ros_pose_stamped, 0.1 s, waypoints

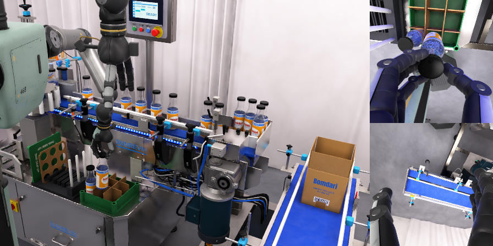R 446 -190 839, 0 0 -100, 0 100 0, 126, tips 0 -75 145, 23 74 147, 0 74 147, -23 74 147. L 204 464 294, -11 7 -99, 91 -39 -13, 34, tips 0 26 144, 23 -14 146, 0 -26 147, -23 -10 146. Base. Camera 660 -1035 1146, -4 91 -40, 100 6 4
right_pose: {position: {x: 0.4464, y: -0.1896, z: 0.8393}, orientation: {x: 0.000, y: 1.000, z: 0.002, w: 0.000}}
right_gripper: {position: 0.1261}
right_thumb: {thumb_x: 0.0000, thumb_y: -0.0753, thumb_z: 0.1451}
right_index: {index_x: 0.0230, index_y: 0.0736, index_z: 0.1467}
right_middle: {middle_x: 0.0000, middle_y: 0.0736, middle_z: 0.1467}
right_ring: {ring_x: -0.0230, ring_y: 0.0736, ring_z: 0.1467}
left_pose: {position: {x: 0.2045, y: 0.4637, z: 0.2943}, orientation: {x: -0.833, y: -0.549, z: 0.024, w: 0.059}}
left_gripper: {position: 0.0341}
left_thumb: {thumb_x: 0.0000, thumb_y: 0.0259, thumb_z: 0.1443}
left_index: {index_x: 0.0230, index_y: -0.0136, index_z: 0.1458}
left_middle: {middle_x: 0.0000, middle_y: -0.0259, middle_z: 0.1465}
left_ring: {ring_x: -0.0230, ring_y: -0.0102, ring_z: 0.1459}
base: {forward: 0.0000, left: 0.0000, turn_left: 0.000}

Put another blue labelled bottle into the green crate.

right_pose: {position: {x: 0.4460, y: -0.1903, z: 0.8397}, orientation: {x: 0.000, y: 1.000, z: 0.003, w: 0.001}}
left_pose: {position: {x: 0.2026, y: 0.4628, z: 0.2870}, orientation: {x: -0.834, y: -0.549, z: 0.020, w: 0.054}}
left_gripper: {position: 0.0191}
left_thumb: {thumb_x: 0.0000, thumb_y: 0.0028, thumb_z: 0.1355}
left_index: {index_x: 0.0230, index_y: -0.0020, index_z: 0.1410}
left_middle: {middle_x: 0.0000, middle_y: -0.0108, middle_z: 0.1425}
left_ring: {ring_x: -0.0230, ring_y: -0.0003, ring_z: 0.1418}
base: {forward: -0.0001, left: 0.0000, turn_left: -0.001}
